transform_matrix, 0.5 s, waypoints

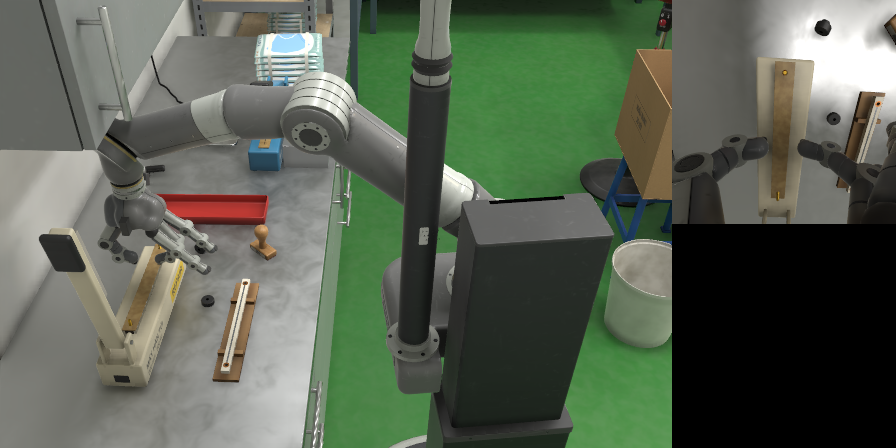R 234 642 1018, 0 0 -100, -14 -99 0, 33, tips 0 -30 158, 30 124 157, 0 26 160, -30 123 159. Base. Camera -863 333 1980, 77 -5 -63, -8 -100 -2
matrix: 0.990 -0.140 0.000 0.234 -0.140 -0.990 -0.004 0.642 0.000 0.004 -1.000 1.018; gripper: 0.033; thumb: 0.000 -0.030 0.158; index: 0.030 0.124 0.157; middle: 0.000 0.026 0.160; ring: -0.030 0.123 0.159
base: 0.000 0.000 0.000

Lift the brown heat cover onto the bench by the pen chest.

matrix: 0.990 -0.140 0.000 0.212 -0.140 -0.990 -0.004 0.645 0.000 0.004 -1.000 0.995; gripper: 0.031; thumb: 0.000 -0.028 0.158; index: 0.030 0.125 0.157; ring: -0.030 0.125 0.156
